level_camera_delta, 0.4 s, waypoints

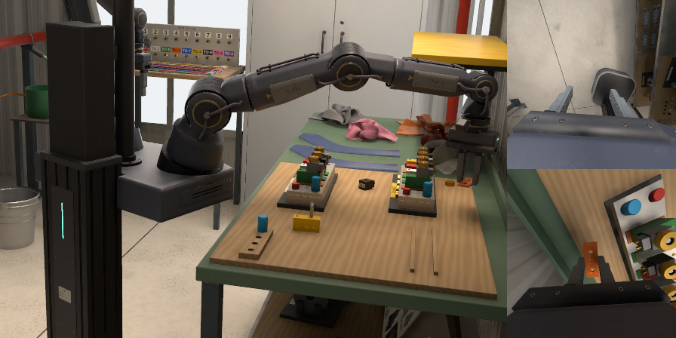R 537 470 1669, 0 100 0, -85 0 52, 25. L -366 394 2261, -1 100 0, 89 1 -46, 70. Base. Camera 562, 1 27 96, 100 -4 0

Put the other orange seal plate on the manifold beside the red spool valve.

R458435520500473500496 L500500500500500500500 B500500500
